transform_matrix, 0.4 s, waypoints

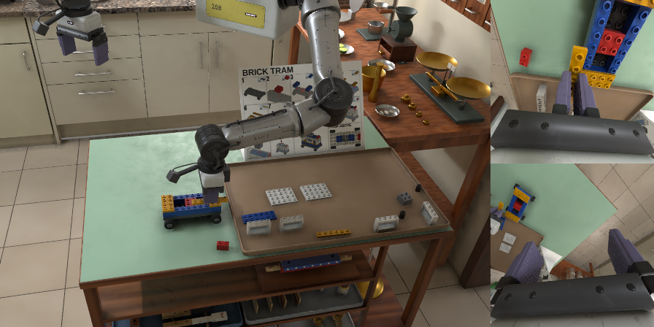R 593 -139 437, 0 0 -100, 0 -100 0, 94. L 570 203 106, 1 -3 -100, -76 -65 1, 8. Base. Camera 1385 711 958, -71 -36 -61, -47 88 4
right matrix: 1.000 0.000 0.000 0.593 0.000 -1.000 -0.001 -0.139 0.000 0.001 -1.000 0.437; gripper: 0.094
left matrix: 0.645 -0.764 0.015 0.570 -0.763 -0.645 -0.027 0.203 0.030 0.006 -1.000 0.106; gripper: 0.008
base: 0.000 0.000 0.000

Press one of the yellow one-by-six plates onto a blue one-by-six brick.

right matrix: 1.000 0.000 0.000 0.593 0.000 -1.000 -0.001 -0.140 0.000 0.001 -1.000 0.437
left matrix: 0.645 -0.764 0.017 0.582 -0.764 -0.645 -0.027 0.153 0.032 0.004 -0.999 0.093; gripper: 0.000
